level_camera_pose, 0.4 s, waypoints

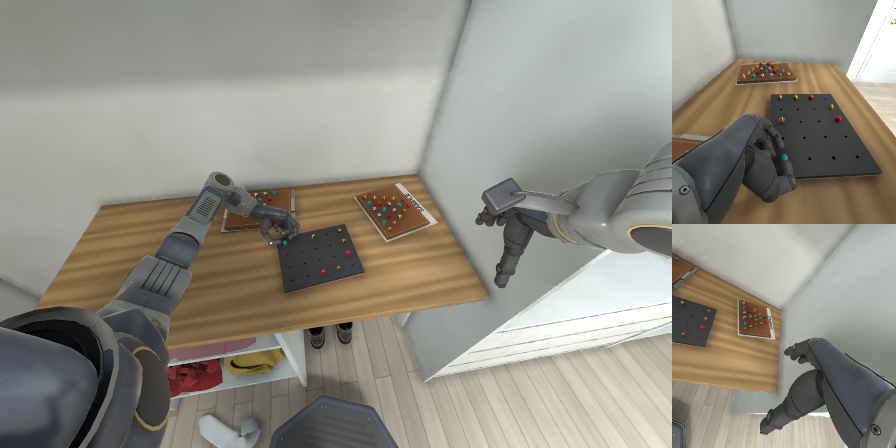R 247 322 236, 0 100 0, 18 0 98, 96, tips 15 -12 123, 21 106 124, 4 106 125, -13 107 122, -28 104 102. L -149 596 451, 30 79 -53, -87 0 -50, 10, tips 18 -29 106, 18 -65 108, 6 -44 73, -10 -41 63, -22 -40 58. Base. Camera 619, 0 75 66, 100 0 0
R562581309500600500518500598096t500500500i500500500m500500500r500500500l500500500 L463649363530579447413500450010t500500500i500500500m500500500r500500500l500500500 B500500500

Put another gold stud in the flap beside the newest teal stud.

L464642362530580448414500450012t500501500i500499500r500501502l501501501
